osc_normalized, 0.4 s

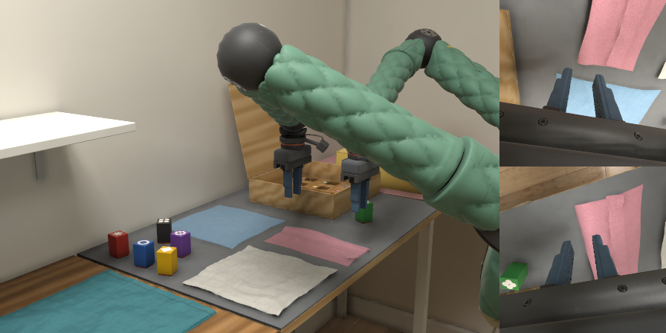R 483 40 113, 0 0 -100, 4 100 0, 26. L 684 32 112, 0 0 -100, 4 100 0, 29. Base. Camera -121 1277 564, 59 -77 -25, -80 -60 -1

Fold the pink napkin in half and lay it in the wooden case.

[-0.024, -0.023, -0.212, 0.000, 0.000, 0.000, 0.52, -0.029, -0.016, -0.215, 0.000, 0.000, 0.000, 0.48, 0.000, 0.000, 0.000]
